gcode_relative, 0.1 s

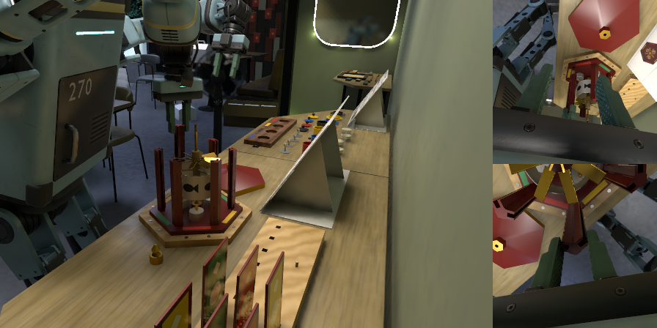R 291 40 220, -1 0 -100, -73 -68 1, 28. L 357 354 320, -13 -40 -91, 95 -32 1, 50. Base. Camera 533 -796 468, -7 93 -37, 99 10 4

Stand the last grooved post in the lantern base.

T1 G91 G1 X-0.5 Y0.0 Z-1.0 A-0.1 B-0.1 C0.2 S0.3
